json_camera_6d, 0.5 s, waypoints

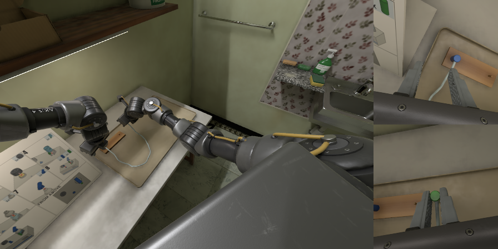R -345 -22 794, -61 25 75, 44 -69 58, 15. L -411 111 665, -41 48 78, 31 -73 61, 43. Base. Head -31 50. Camera 684, 0 -64 -77
{"right": {"position": [-0.345, -0.022, 0.794], "rotation": [-0.663, -0.681, -0.311, 0.436, -0.689, 0.579], "gripper": 0.015}, "left": {"position": [-0.411, 0.111, 0.665], "rotation": [-0.857, -0.493, -0.152, 0.309, -0.727, 0.613], "gripper": 0.043}, "base": [0.000, 0.000, 0.000], "head": [-0.540, 0.874]}

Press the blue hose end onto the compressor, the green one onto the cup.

{"right": {"position": [-0.328, -0.052, 0.804], "rotation": [-0.660, -0.687, -0.304, 0.450, -0.685, 0.573], "gripper": 0.008}, "left": {"position": [-0.429, 0.087, 0.717], "rotation": [-0.873, -0.452, -0.182, 0.255, -0.742, 0.620], "gripper": 0.043}, "base": [0.000, 0.000, -0.001], "head": [-0.539, 0.874]}
